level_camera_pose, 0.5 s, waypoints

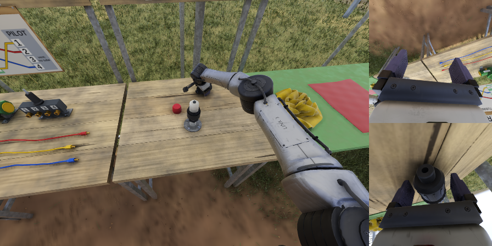R 113 554 697, 21 88 43, -57 -24 78, 82. L -481 204 -181, -2 100 5, -90 -4 43, 94. Base. Head -39 53. Camera 590, 0 79 61, 100 0 0
R528639424521588543443476578082 L380551205498600505410496543094 B500500500 E500500

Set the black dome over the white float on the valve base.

R528639425521588543443476578051
